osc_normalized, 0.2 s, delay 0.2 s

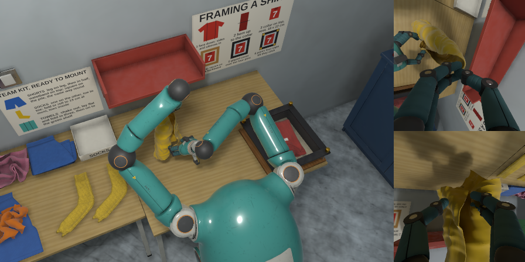R 444 106 198, 71 20 -68, -28 96 -1, 40, tips 0 -29 145, 12 28 146, -12 28 147. L 483 122 443, 54 1 -84, 83 17 54, 0, tips 0 -1 141, 12 -3 144, -12 -3 144. Base. Camera -378 395 1491, 53 -25 -81, -41 -91 1

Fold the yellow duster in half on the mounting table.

[0.003, 0.002, -0.002, 0.000, 0.000, 0.000, 0.56, 0.000, -0.010, 0.005, 0.000, 0.006, 0.005, 0.000, 0.008, 0.005, 0.000, 0.000, 0.000, 0.000, 0.000, 0.000, 1.00, 0.000, 0.000, 0.000, 0.000, 0.000, 0.000, 0.000, 0.000, 0.000, 0.000, 0.000, 0.000]
